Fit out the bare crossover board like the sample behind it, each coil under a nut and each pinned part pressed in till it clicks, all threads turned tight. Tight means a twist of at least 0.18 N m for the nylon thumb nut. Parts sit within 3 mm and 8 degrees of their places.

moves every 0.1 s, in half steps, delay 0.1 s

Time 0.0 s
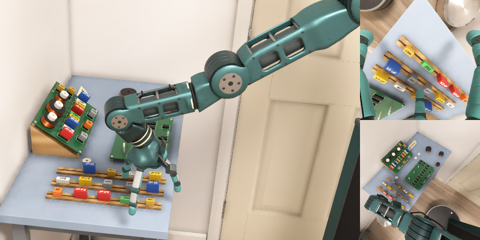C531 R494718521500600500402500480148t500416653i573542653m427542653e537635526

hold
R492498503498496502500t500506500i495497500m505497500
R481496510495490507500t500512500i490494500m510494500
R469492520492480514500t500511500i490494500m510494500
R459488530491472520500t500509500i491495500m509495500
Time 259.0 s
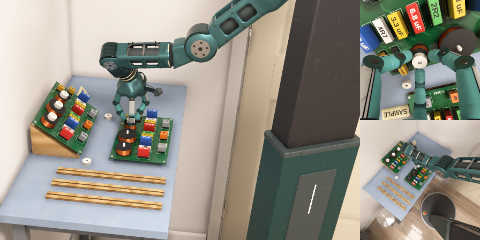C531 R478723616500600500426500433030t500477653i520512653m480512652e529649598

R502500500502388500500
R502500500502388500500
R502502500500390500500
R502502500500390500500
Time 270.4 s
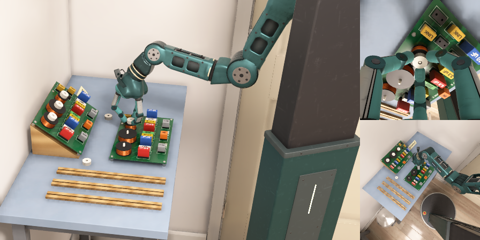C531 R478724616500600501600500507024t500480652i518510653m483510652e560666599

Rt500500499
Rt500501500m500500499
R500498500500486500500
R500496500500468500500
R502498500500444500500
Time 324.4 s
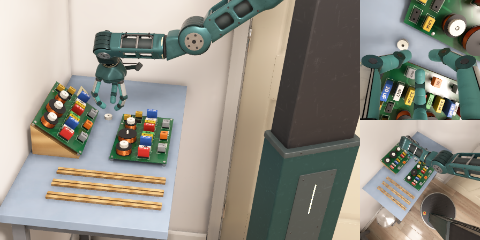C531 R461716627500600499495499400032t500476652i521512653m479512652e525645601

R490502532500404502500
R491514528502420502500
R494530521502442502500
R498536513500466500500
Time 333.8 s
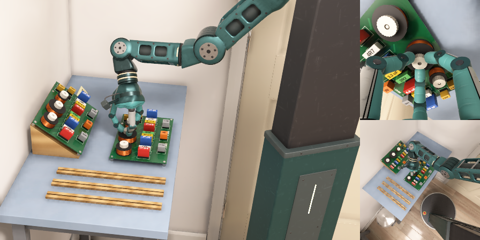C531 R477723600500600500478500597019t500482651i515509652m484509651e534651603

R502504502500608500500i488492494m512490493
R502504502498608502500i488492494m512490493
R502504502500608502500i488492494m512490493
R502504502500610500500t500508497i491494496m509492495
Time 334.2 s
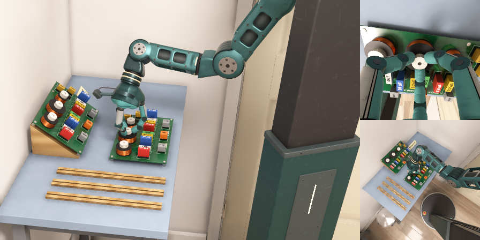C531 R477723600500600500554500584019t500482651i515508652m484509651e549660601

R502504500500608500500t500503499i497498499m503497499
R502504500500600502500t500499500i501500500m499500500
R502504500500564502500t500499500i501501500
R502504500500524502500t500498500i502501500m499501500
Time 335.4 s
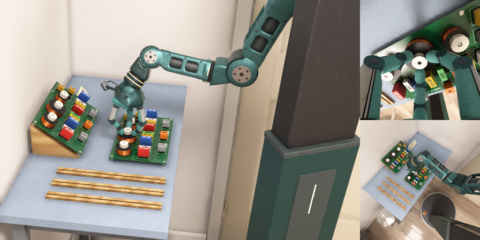C531 R478723600500600500583500556026t500479652i518510652m481511652e558664597

R498500502500388500500
R498498500500388500500t500500501
R498498500500388500500t500500501
R498500500500388500500t500499501i501500500m499500500
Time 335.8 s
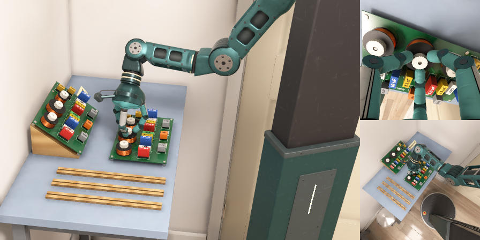C531 R477723600500600501515500599027t500478652i519511652m481511652e546658602

R500500500500388498500
R500498500500390498500t500499500
R500498498500388500500t500499500
R500500498500388500500
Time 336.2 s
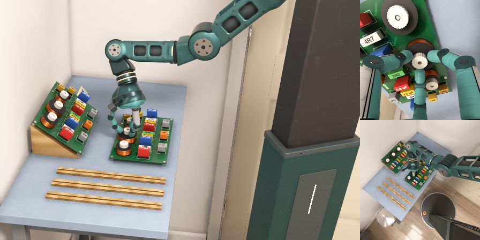C531 R477723600500600500437500578029t500477652i520511652m481511652e530648603

R500500498500388500500i501500500
R500498498500388498500
R500500498502388498500
R500500498502388500500m499500500
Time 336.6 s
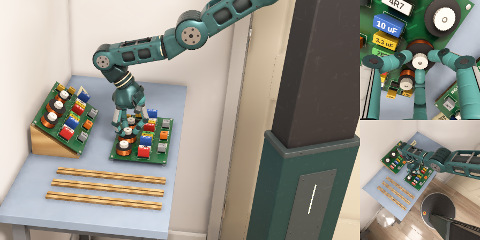C531 R477723600500600500400500505029t500477652i520512652m480511652e520638598

R502500500500390500500
R502500500500390500500
R502500500500388500500
R502500500500388500500
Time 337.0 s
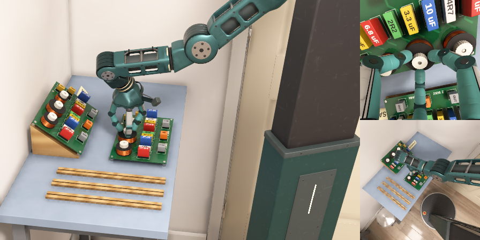C531 R477723600500600499429500430030t500477652i520512652m480512652e526645591

R502500500502388502500
R502500500502390502500
R502500500500388500500
R502500502500388500500
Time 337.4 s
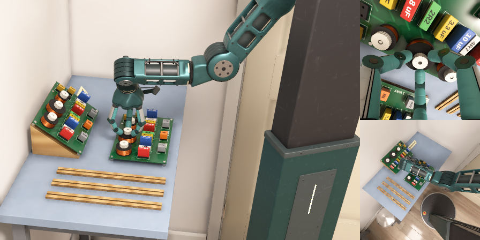C531 R477723600500600500504500400030t500477652i520512652m480512652e541656588

R502502502500388500500
R502502502500390500500
R502500502500394502500t500502500i498499500m501499500
R500500502500418502500t500504500i496498500m503498500
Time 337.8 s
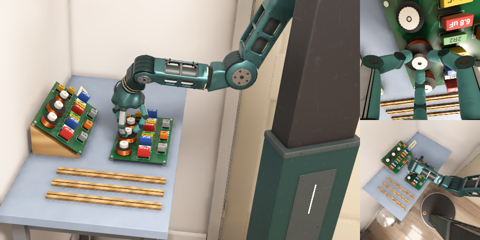C531 R477723600501600500577499436030t500477652i520512652m480512652e555663591

R498500500500448502500
R498500500500476500500t500504500i496498500m503498500
R500500500500500500500t500504500i496498500m503498500
R502500500500542500500t500499500i501500500m501500500
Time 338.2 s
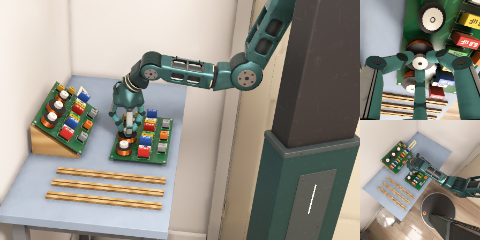C531 R477723600500600500593500464023t500481652i517510653m482510652e560665593

R502500500500582500500t500503498i494497497m505497498
R500502500500604500500t500509496i489494494m510494495
R500500500500608500500t500513494i485491492m514492492
R498500500500608500500i487492493
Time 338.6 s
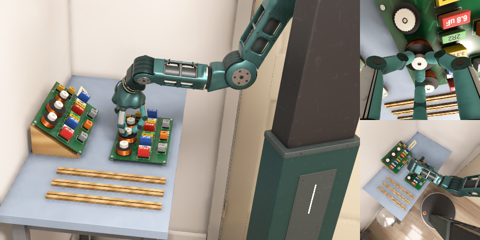C531 R477723600500600500556500417020t500482652i515509652m484509652e555663591

R498500500500610500500
R498498500500610500500
R498498500500610500500
R498498500500610498500
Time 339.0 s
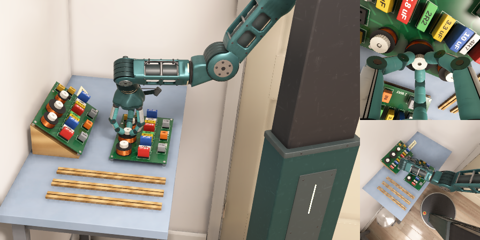C531 R477723600499600500479500402019t500482652i515508651m484509651e541656588

R498498500498610498500
R498498502498610500500
R498498502500610500500
R500498502500610500500
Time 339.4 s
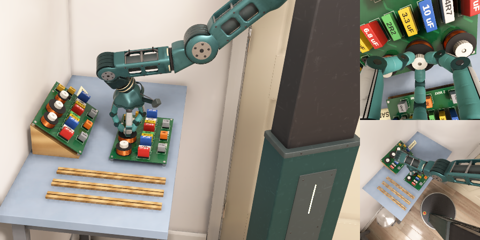C531 R477723600500600501414500448019t500482652i515509652m484509651e526645591

R500498502498610500500
R500498502496610501500
R500498502498610500500
R500498502498612502500
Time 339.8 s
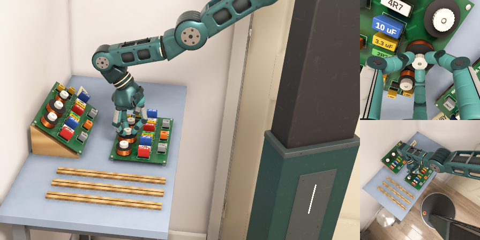C531 R477723600500600501404500526019t500482652i515509652m484509651e520638598

R500498502498612502500
R500498502498610502500
R500498502498610502500
R502498502498610502500
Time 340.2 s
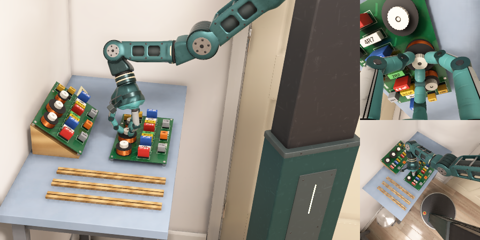C531 R477723600501600501453499588019t500482652i515509652m484509651e529647603

R502498502498612502500
R502498502499612504500
R502498500499612504500
R502498500499610504500
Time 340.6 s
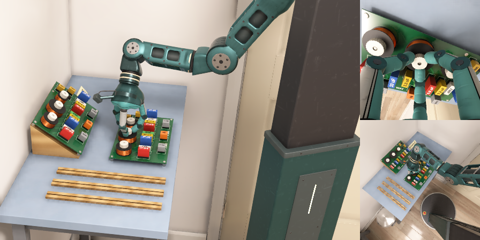C531 R477724600501600501532499595019t500482652i515509652m484509651e544658602

R502498500500610502500t500509496i490494495m509493495
R502498500500608502500t500503498i496497498m504497498
R502498500501604504500t500499500i501500500m499500500
R500498498501570504500t500499500i501501500
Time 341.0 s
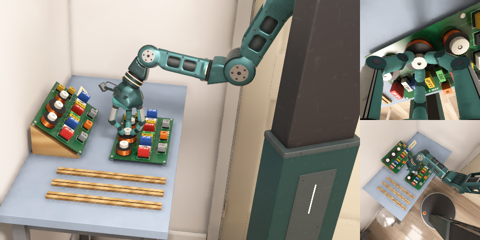C531 R477724600502600500590498543020t500481652i515509652m484509651e557663597

R498498498501530504500t500499500i502501500m498501500
R498498500t500499500m498501500
Rt500499500i501501500
hold
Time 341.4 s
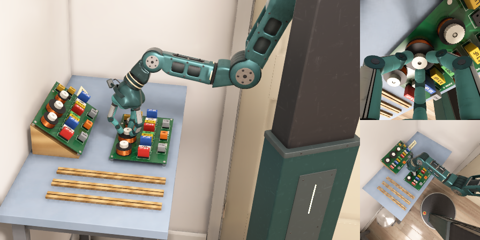C531 R477723600500600500598500521025t500479652i517510652m482510652e560665596

Rt500499500i502501500
R500500500500494500500t500499500i502501500m499501500
R500500500500480500500t500499500i502501500m498501501
R500500500500456500500t500499500
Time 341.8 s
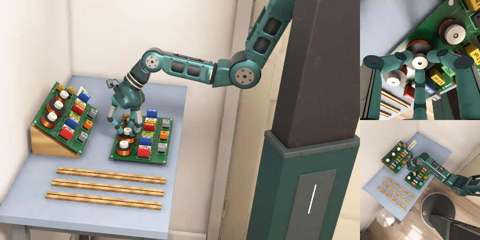C531 R477723600500600500597500525027t500478652i519511652m481511652e560665596

R500500502500424500500
R500500502500398500500
R500500500500390500500
R498498500500388500500
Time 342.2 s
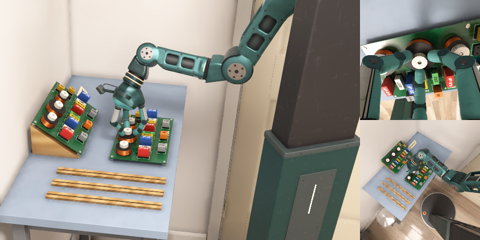C531 R478723600500600501566499576029t500477652i520511652m480512652e555663599

R498498500498388500500
R498500500500388498500
R498500500500388498500
R498498500500388500500
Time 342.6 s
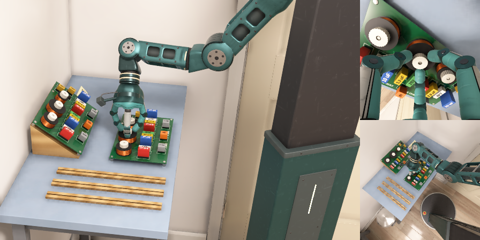C531 R477723600500600501488499599030t500477652i520511652m480512652e541655603

R500498500500388500500
R500500500500388500500
R500500498500390498500
R500498498500390498500
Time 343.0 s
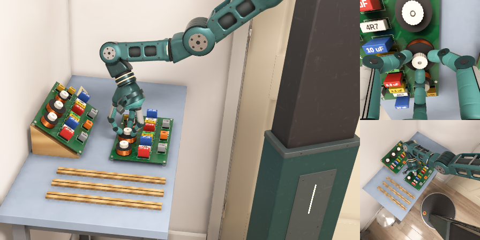C531 R477723600499600500418499558030t500477652i520511652m480511652e526644602

R502498498500388500500
R502500498500388500500
R502500498502388500500
R500500500502388500500
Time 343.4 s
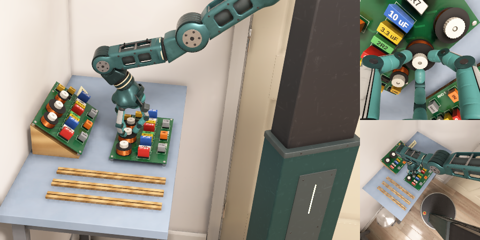C531 R477723600500600499402500478030t500477652i520511652m480512652e520639596

R502500500500388500500
R502500500500388500500
R502500500502390500500
R502500500500390502500
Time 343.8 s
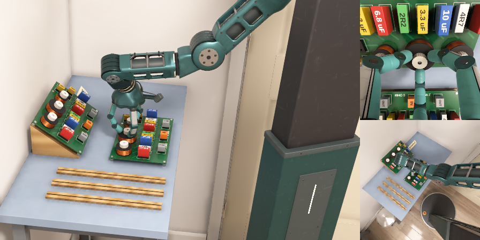C531 R477723600500600499451500413030t500477652i520511652m480512652e531649589

R502500500500388500500
R502502502500388500500
R502502500500388500500
R502500500500388502500
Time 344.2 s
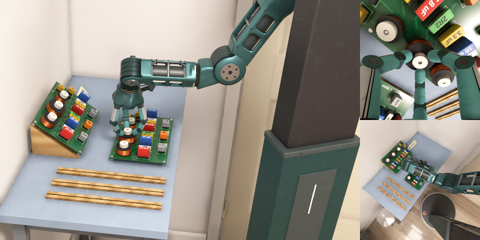C531 R477723600501600499531499405030t500477652i520511652m480512652e546659589

R502500502500388502500
R500500502500400502500t500504500i497498500m504498500
R498500502500430502500i496498500
R500500502500458502500t500504500m504497500
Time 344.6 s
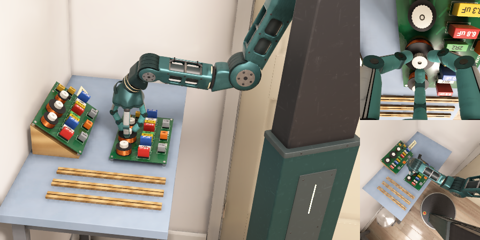C531 R477723600500600500588500453026t500479652i519511652m481511653e558664592

R500502500t500504500i496498500m504498500
R500502500500512498500t500502499i497498498m504498498
R502502500500556498500t500505497i492495496m509495495
R502502500500590498500t500509495i487493493m513492492
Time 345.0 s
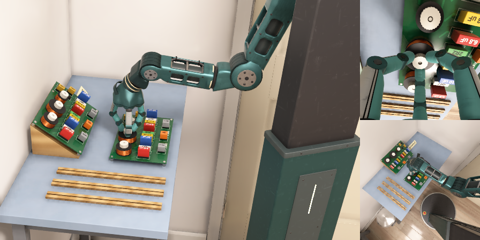C531 R477723600500600500589500455022t500481652i517510652m483510653e559665593

R500500500500604500500t500511495i487492493m514492492
R500500500500608500500t500511495
R500500500502610500500
R500500500502610500500
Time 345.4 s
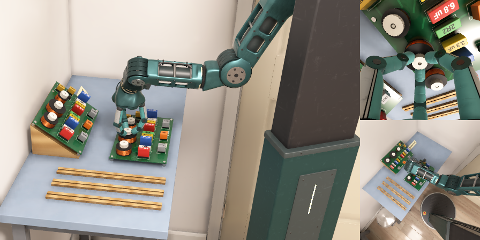C531 R477724600500600499533499406020t500482651i515509651m484509652e551661590

R500500500500610500500
R500498500500610500500
R500498500500608498500
R500500500500610498500
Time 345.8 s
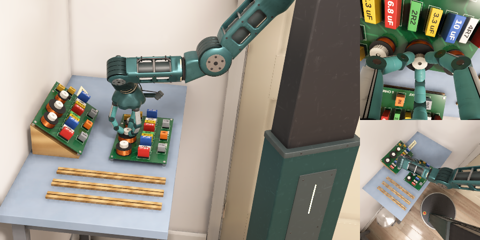C531 R477724600499600500453500412019t500482651i515509651m484509652e536653589

R500498500500608500500
R500498500500608500500
R500498502500608500500
R500498502500610500500
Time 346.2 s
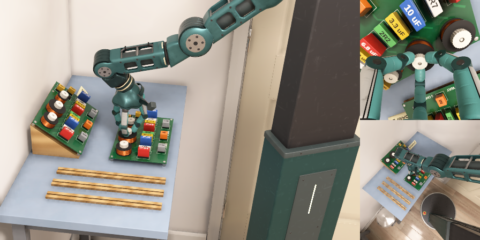C531 R477724600500600500404500473019t500482651i515509651m484509652e522641593

R500498500500610500500
R500498500498608500500
R500498502498610502500
R500498502500610502500
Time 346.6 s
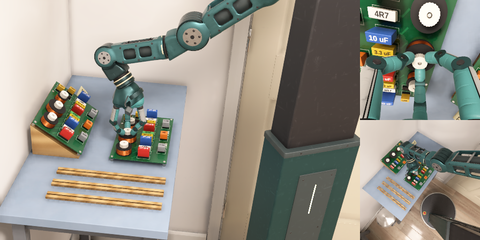C531 R477724600500600500414500551019t500482651i515509651m485509652e521640600

R500500500500610500500
R500500500498610500500
R500498500498610502500
R502498500500608502500
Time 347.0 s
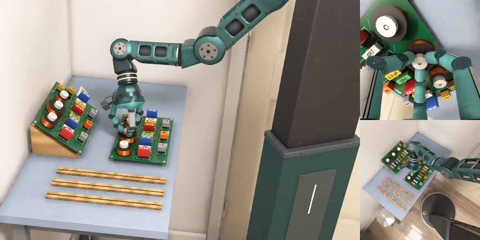C531 R477724600500600500479500598019t500482651i515509651m485509652e534651603

R502498500500608500500
R500500500500610500500
R502500500500610500500
R502498500500608502500t500507497i492495496m509494496
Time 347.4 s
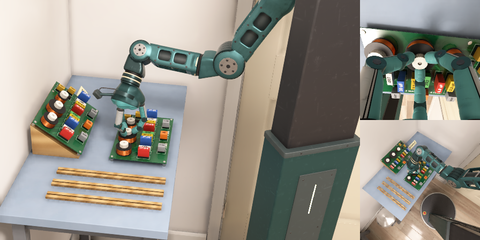C531 R477724600501600500557499582019t500482651i515509651m484509652e549660601

R502498500500606502500t500502499i498499499m502499499
R500498500500596500500t500499500i501500500m499500500
R500498500500556500500t500499500i501501500m499501500
R500500500500518502500t500498500i501501500m499501500
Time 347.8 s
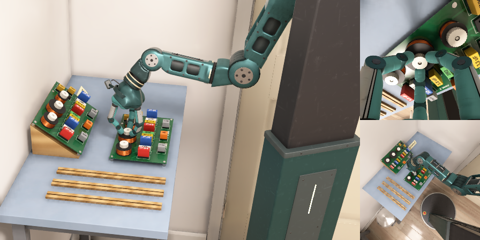C531 R477723600500600499597500525023t500480652i517510652m483510652e559664596

R500500500
R500500500502500500500i501500499m499500499
hold
hold
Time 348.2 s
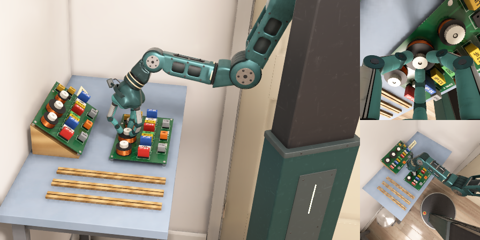C531 R477723600499600500598501521026t500479652i518510652m482511652e560665596

hold
R502500500500498500500
R502500500500484500500i501500501
R502500500500466498500t500499500i501501501m499501501
R502500500500434498500i502501501
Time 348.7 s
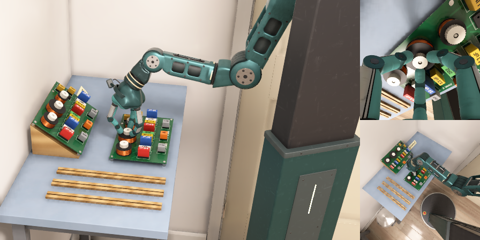C531 R477723600500600500597500526026t500479652i518511651m481511652e560665596

R500500502500404500500t500498501
R498500502500390500500
R498500500500388500500m499500500
R498500500498388500500
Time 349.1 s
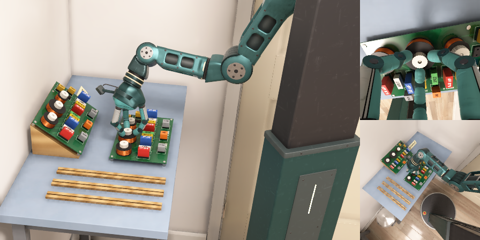C531 R478723600500600501563499578029t500477653i520511652m480511652e553662599

R498500500498388500500
R500500500500388500500
R500498500502388498500
R500500500502388498500
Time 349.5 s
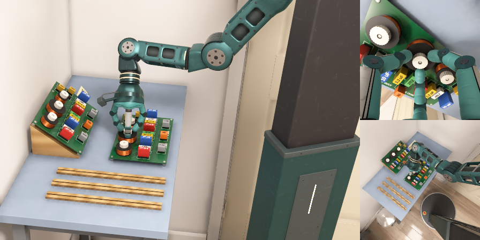C531 R477723600499600500484500599030t500477653i520512652m480512652e538654603

R500500498500388500500
R500500498500388500500
R500500498500388498500
R500500498500388498500
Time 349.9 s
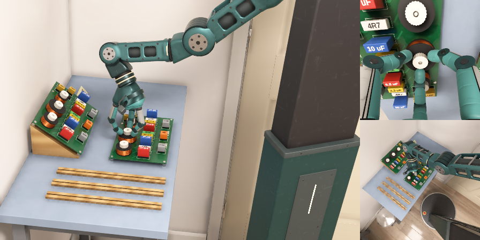C531 R477723600499600500416499554030t500477653i520512652m480512652e524643601

R500498500500388500500
R502500500500388500500
R502500500502388500500
R502500500502388500500
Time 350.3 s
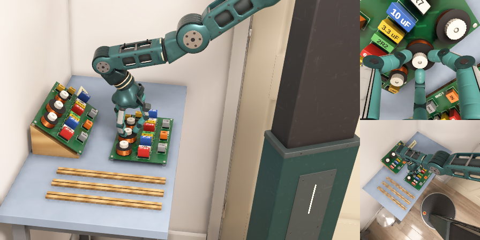C531 R477723600500600499403500474030t500476653i520512652m480512652e521640594

R502500500500388500500
R502500500500390500500
R502500500502390502500
R502500500502388502500
